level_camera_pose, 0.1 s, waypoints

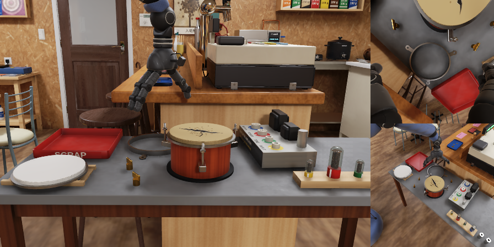R -69 213 990, -1 100 1, -67 0 -75, 152, tips 0 -119 157, 15 118 160, -15 117 161. Base. Camera 369, 0 27 96, 100 -1 0
R483553497499600501433500425152t500500500i500500500m500500500 B500500500

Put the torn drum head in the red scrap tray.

R498552478499600500432500426152t500499500m500501499
